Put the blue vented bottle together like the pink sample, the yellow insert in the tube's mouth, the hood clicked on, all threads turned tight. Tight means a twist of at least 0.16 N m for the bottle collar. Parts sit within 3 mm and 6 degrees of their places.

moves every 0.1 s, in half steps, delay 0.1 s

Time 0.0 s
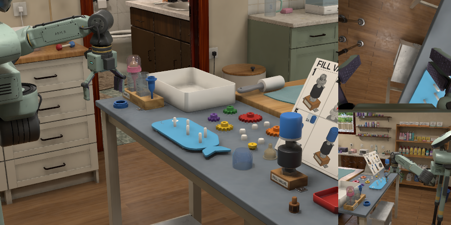C518 R441630696496600507574498567120e357594703

hold
R500494500
R500480500e500482500
R500464500e500464500
R500458500e500456500
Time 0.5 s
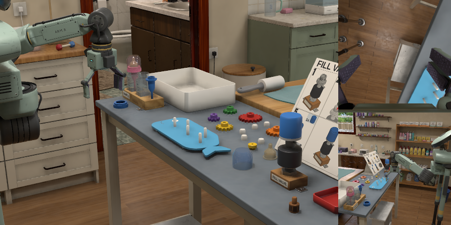C518 R441626696496600507574498567120e357590703

R500462500e498458500
R500474500e498472500
hold
hold
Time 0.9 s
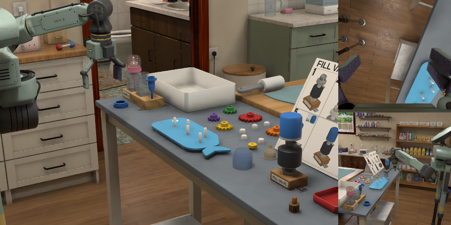C518 R441621696496600507574498567120e357584703

hold
hold
hold
B502504505
B506512515
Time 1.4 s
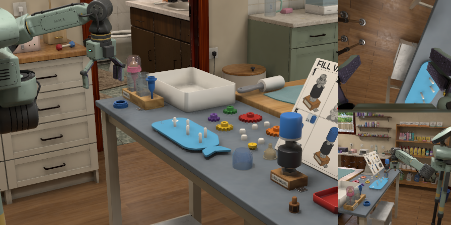C518 R441620697496600507574498567120e357584704

B510522527
B514530537
B516534542
B517535543
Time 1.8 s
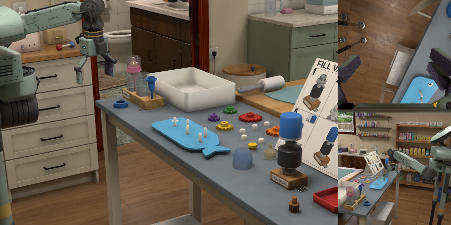C518 R429621719495600506567498574120e345584717

B515533540
B512527533
B508517522
B503507510
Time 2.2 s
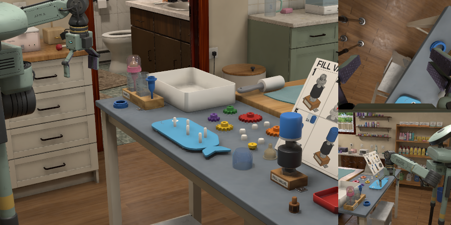C518 R416621739495600505560499580120e334584729

hold
hold
hold
hold
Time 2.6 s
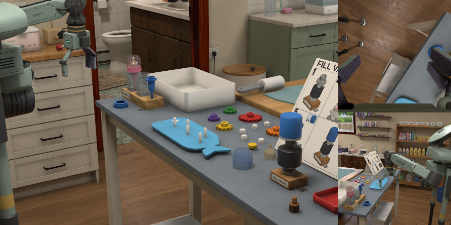C518 R415620740495600506559498581120e331584730

hold
hold
R500500500498532502500
R500500500496566503500e504514509
R502500500495580505500e501508506
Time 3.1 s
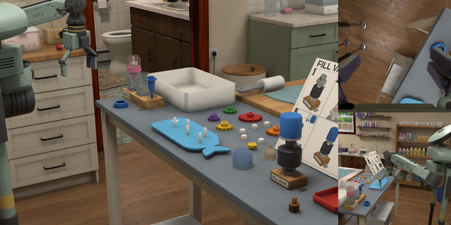C518 R415621740495600506576500565120e332586732

R500500500497580505500e500496498
R500500500497580505500e500500500
R502500502497576505460e500500500
R518498507502556500460
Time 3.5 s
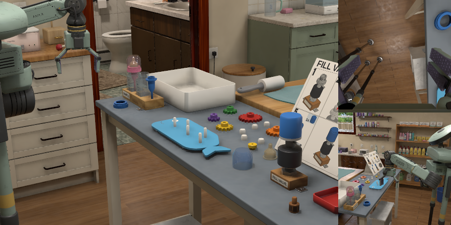C518 R415621740495600506599504513120e332586732

R537494513511530494460e518498509
R556488517516522489500e525496513
R571486521521526484500e532500518
R576486526521530484500e532506520
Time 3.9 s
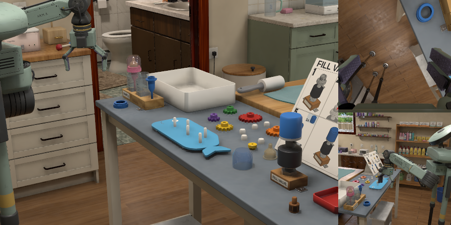C518 R426618744504599516600497491117e338586735

R576488526521530484460e534506518
R587488528518532486460e545506522
R593490529512532489460e558506525
R600494529504532497460e577504528
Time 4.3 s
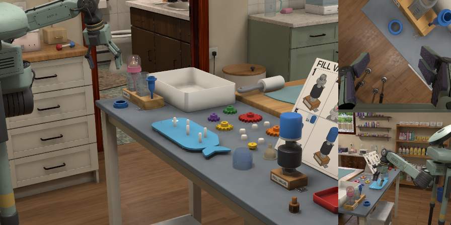C518 R441616749516595525595491471089e344587738

R600498529495532507460e599502527
R595502526487530515500e614500522
R589506525482528520500e623498515
R582506525482526520500e623498504
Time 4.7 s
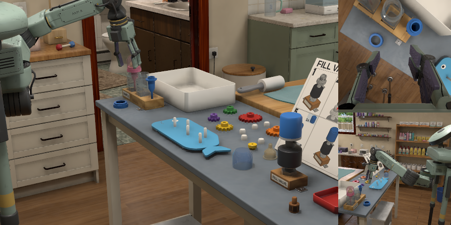C518 R464616755513598513586496449048e371587744

R580506523482524520500e626500496
R565506518485520517500
R547504513490514512500
R526502507495508507500
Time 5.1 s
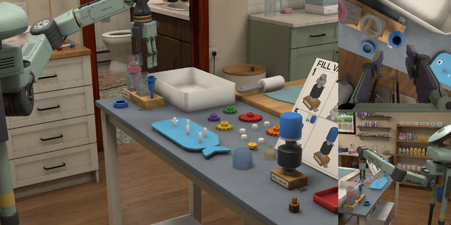C518 R476617759502600501578499437044e389587743

hold
hold
hold
R501516504
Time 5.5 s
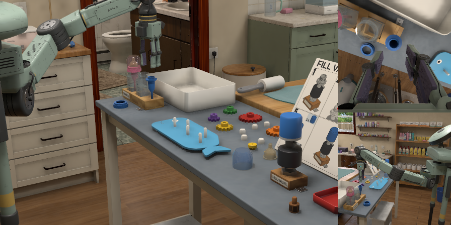C518 R478617759500600500577500436044e396587742

R502534510
R502548512
R504548509e493520507
R503542506e493516505
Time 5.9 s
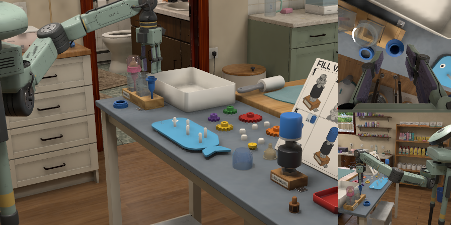C518 R479626761500600500577500436044e395592744

R500532502
hold
R500506500
hold
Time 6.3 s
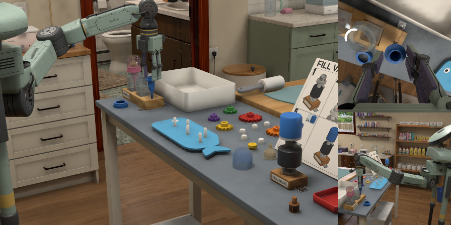C518 R479630762500600500577500436044e394594745

R500500500500500500476
hold
hold
hold
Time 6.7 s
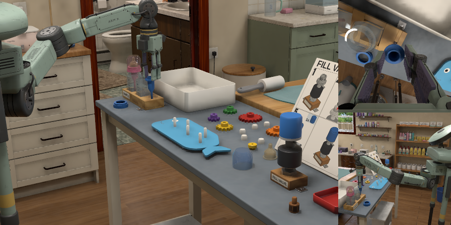C518 R479630762500600500577500436034e394594745

hold
hold
hold
R500502500500500500493
